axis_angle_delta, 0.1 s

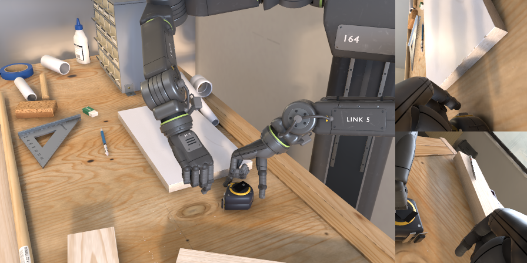R 483 -311 933, 0 0 -100, 55 84 0, 13, tips 13 22 104, 13 57 105, 5 37 62, -9 34 56, -18 33 50. L 402 -236 888, 47 -5 -88, 27 96 9, 54, tips 13 7 104, 13 -82 106, 5 -36 62, -9 -34 55, -18 -33 49. Camera 1120 -92 1442, -82 -28 -50, -33 94 0

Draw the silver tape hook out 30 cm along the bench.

right position: 0.0 0.0 -0.1; rotation: 0.58 0.16 -0.80 0.2; gripper: 1.3; thumb: 0.0 0.0 0.0; index: 0.0 0.0 0.0; middle: 0.0 0.0 0.0; ring: 0.0 0.0 0.0; little: 0.0 0.0 0.0
left position: 0.1 0.0 0.0; rotation: 0.05 0.06 -1.00 1.0; gripper: 5.4; thumb: 0.0 0.0 0.0; index: 0.0 -0.3 -0.1; middle: 0.0 0.0 0.1; ring: 0.0 0.0 0.1; little: 0.1 0.0 0.1
